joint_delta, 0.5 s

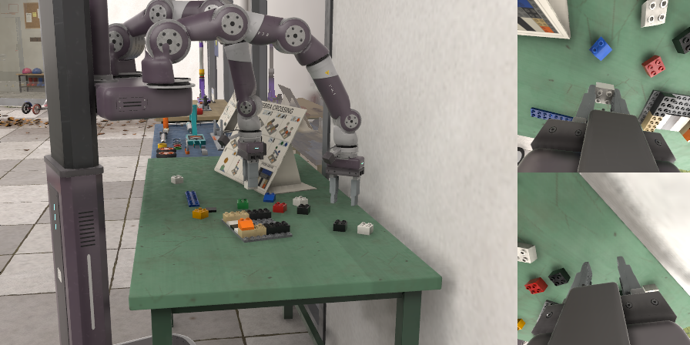R joints 16 74 13 64 0 29 -49, 516 -322 46, 0 0 -100, 55 -84 0, 49. L joints -45 62 16 89 -1 12 37, 343 -93 71, 1 -1 -100, -15 -99 0, 31. Torso joints 794. Base. Camera -469 -1616 480, 47 86 -22, 88 -48 0

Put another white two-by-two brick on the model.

R496499500501496500507500 L504498502503507496489469 B463381500
